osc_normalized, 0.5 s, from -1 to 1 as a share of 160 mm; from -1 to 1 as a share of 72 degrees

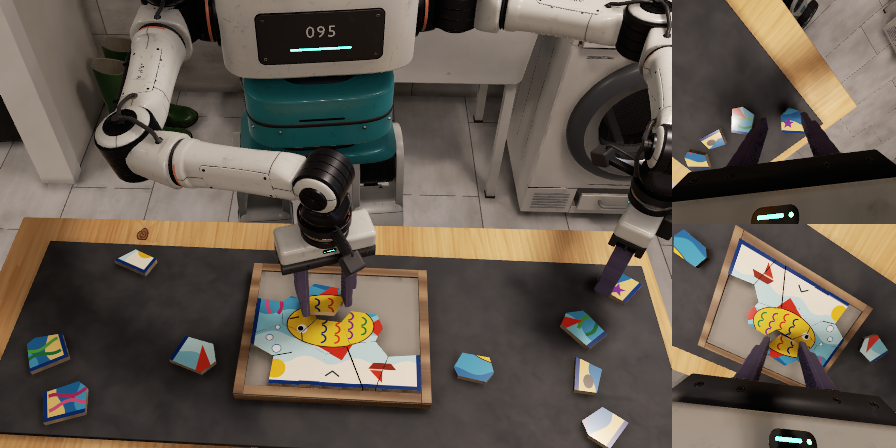R 509 -22 70, 0 0 -100, 19 -98 0, 53. L 487 427 61, 0 -1 -100, -77 64 0, 62. Base. Camera 1073 -55 916, -64 6 -76, 9 100 0

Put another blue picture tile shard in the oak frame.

[-0.041, 0.086, -0.042, 0.004, -0.001, -0.049, 0.32, -0.014, 0.139, -0.052, -0.003, 0.001, -0.070, 0.03, 0.000, 0.000, 0.000]
